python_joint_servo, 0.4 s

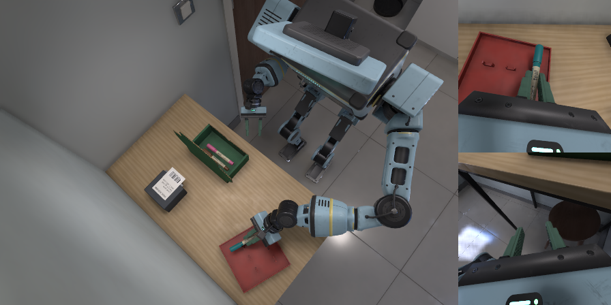R joints -11 2 3 137 43 -58 130, 321 -158 745, 62 54 -57, 65 -76 0, 44. L joints 105 36 -95 89 -139 43 56, 688 145 849, 69 -25 -68, -33 -94 0, 14. Torso joints 395. Base. Camera 728 247 2040, -19 -31 -93, -68 73 -10
right.servo_j([-0.185, 0.031, 0.051, 2.392, 0.747, -1.019, 2.266])
right.gripper.move(0.044)
left.servo_j([1.837, 0.626, -1.658, 1.551, -2.420, 0.743, 0.977])
left.gripper.move(0.014)
torso.move(0.395)
base.move(0.000, 0.000, 0.000)

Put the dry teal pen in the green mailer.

right.servo_j([-0.185, 0.031, 0.052, 2.393, 0.748, -1.020, 2.267])
left.servo_j([2.027, 0.761, -1.689, 1.762, -1.986, 0.660, 0.552])
left.gripper.move(0.011)
